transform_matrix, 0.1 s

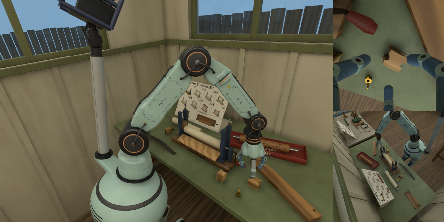R 337 -332 85, -1 -8 -100, 2 -100 8, 65, tips 0 -40 147, 35 21 147, -35 20 147. Base. Camera -347 -580 740, 57 68 -45, 74 -67 -8
matrix: 1.000 0.023 -0.007 0.337 0.022 -0.996 -0.084 -0.332 -0.009 0.083 -0.996 0.085; gripper: 0.065; thumb: 0.000 -0.040 0.147; index: 0.035 0.021 0.147; middle: -0.035 0.020 0.147
base: 0.000 0.000 0.000

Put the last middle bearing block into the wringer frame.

matrix: 1.000 0.029 -0.005 0.336 0.028 -0.996 -0.084 -0.332 -0.008 0.084 -0.996 0.069
